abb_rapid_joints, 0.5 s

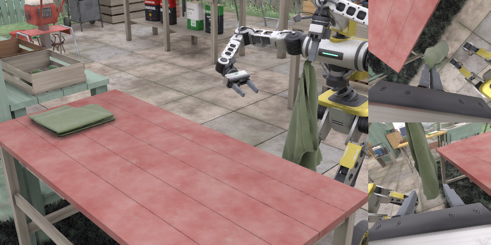R joints 69 89 -85 113 157 -53 -93, 366 -229 912, 15 92 -36, 99 -16 -1, 66. L joints 127 30 -83 100 113 -103 4, 389 90 1131, 26 0 -97, -91 -35 -24, 5. Torso joints 319. Base. Camera 1834 1008 1609, -60 -69 -40, -74 67 -3
T_ROB_R: MoveAbsJ [68.6,89.0,-85.1,113.0,157.5,-53.0,-92.8], vmax, fine, tool0;
T_ROB_R: g_MoveTo 66.4;
T_ROB_L: MoveAbsJ [127.1,29.5,-83.4,99.7,112.5,-103.5,4.2], vmax, fine, tool0;
T_ROB_L: g_MoveTo 4.7;
Set_torso [319.3];
Set_base [0.0,0.0,0.0];

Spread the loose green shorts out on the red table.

T_ROB_R: MoveAbsJ [66.4,87.5,-86.5,112.7,159.7,-51.7,-97.2], vmax, fine, tool0;
T_ROB_L: MoveAbsJ [126.5,30.4,-83.2,99.7,112.8,-104.1,-15.8], vmax, fine, tool0;
T_ROB_L: g_MoveTo 0.0;
Set_base [0.1,0.0,0.0];
